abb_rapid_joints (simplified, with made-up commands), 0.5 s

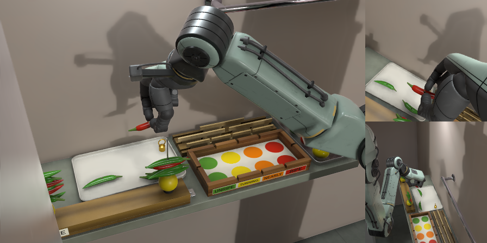R joints -28 5 120 -31 -100 55, 536 139 864, 8 10 -99, 80 -60 0, 0, tips 22 43 129, 24 70 131, 8 54 76, -13 51 67. Torso joints 614. Camera 167 623 1296, 43 -70 -57, -85 -53 1
MoveAbsJ [-28.1,4.6,120.2,-30.8,-99.6,55.2], v10, fine, tool0;
g_MoveTo 0.2;
Set_thumb [22.2,42.6,128.6];
Set_index [24.5,69.6,130.9];
Set_middle [8.0,54.2,76.1];
Set_ring [-13.4,51.3,66.9];
Set_torso [614.1];

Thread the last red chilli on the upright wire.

MoveAbsJ [-35.4,2.5,123.6,-36.7,-107.6,64.1], v150, fine, tool0;
g_MoveTo 0.0;
Set_thumb [22.6,48.0,126.4];
Set_index [25.5,64.0,127.5];
Set_middle [8.1,53.5,76.6];
